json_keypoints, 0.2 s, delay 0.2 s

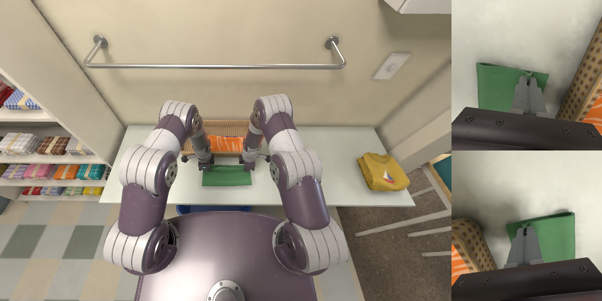R 439 -108 29, -1 0 -100, -100 0 1, 4. L 439 100 30, 1 0 -100, 100 0 1, 4. Base. Head 0 57. Camera 14 0 874, 54 0 -84, 0 -100 0
{"right": {"points": [440.2, -107.9, 148.7, 451.1, -108.4, 28.6, 427.0, -108.3, 28.8]}, "left": {"points": [438.0, 100.3, 149.8, 450.9, 100.3, 29.9, 426.8, 100.3, 29.7]}, "base": [0.0, 0.0, 0.000], "head": [0.002, 1.001]}

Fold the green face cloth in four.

{"right": {"points": [435.3, -107.9, 138.1, 446.1, -108.4, 18.0, 422.1, -108.3, 18.2]}, "left": {"points": [433.6, 100.3, 138.0, 446.3, 100.3, 18.1, 422.3, 100.3, 18.0]}, "base": [0.0, 0.3, 0.000]}
